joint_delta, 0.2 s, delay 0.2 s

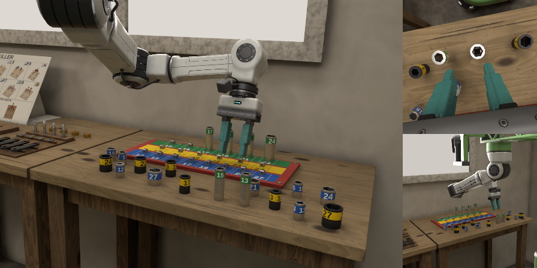R joints -24 66 91 109 -86 -99 -86, 595 -223 105, -32 0 -95, 0 100 0, 39. Torso joints 483. Base. Camera -248 -522 356, 88 40 -24, 42 -91 4

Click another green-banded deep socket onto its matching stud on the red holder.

R490506508566532501448500 B500500500
